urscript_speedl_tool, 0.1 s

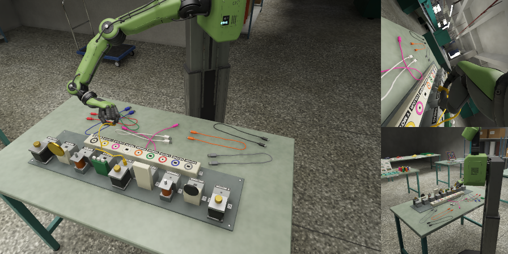R -342 654 764, 26 79 -55, 91 -40 -13, 2, tips 19 32 108, 19 54 110, 7 45 63, -10 43 56. Base. Camera 796, -1 66 75, 100 1 0

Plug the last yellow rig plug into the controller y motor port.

speedl(in_tool([-0.024, -0.081, 0.025, 0.16, -0.84, -0.64]), a=5)
rq_move(255)
set_thumb([0.000, 0.000, 0.000])
set_index([0.000, 0.000, 0.000])
set_middle([0.000, 0.000, 0.000])
set_ring([0.000, 0.000, 0.000])
set_base([0.000, 0.000, 0.00])
